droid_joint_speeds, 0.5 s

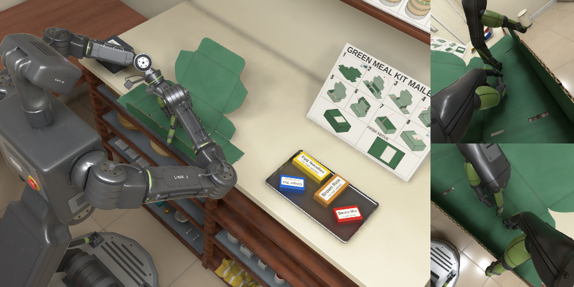R joints 66 27 -69 108 55 -97 60, 434 -56 885, -31 -6 -95, 93 18 -32, 96, tips 16 -10 123, 21 106 124, 4 102 126, -12 107 121, -28 104 102. L joints 79 37 -97 85 122 -42 -57, 496 50 848, 1 -18 -98, -10 98 -18, 0, tips 33 -78 95, 28 -110 121, 5 -41 64, -10 -38 59, -22 -38 55. Torso joints 387. Base. Camera -288 -831 2084, 50 42 -76, 68 -73 5

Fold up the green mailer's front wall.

[-0.02, 0.00, -0.02, -0.01, -0.03, 0.03, 0.00, 0.00, 0.000, 0.000, 0.000, 0.000, 0.000, 0.000, -0.001, 0.010, -0.004, 0.000, 0.000, 0.000, 0.000, 0.000, 0.000, 0.20, 0.08, -0.05, 0.12, -0.04, -0.07, 0.23, 1.00, 0.000, 0.000, 0.000, 0.001, 0.006, 0.002, 0.000, 0.000, 0.000, 0.000, 0.000, 0.000, 0.000, 0.000, 0.000, 0.007, 0.000, 0.000, 0.000]
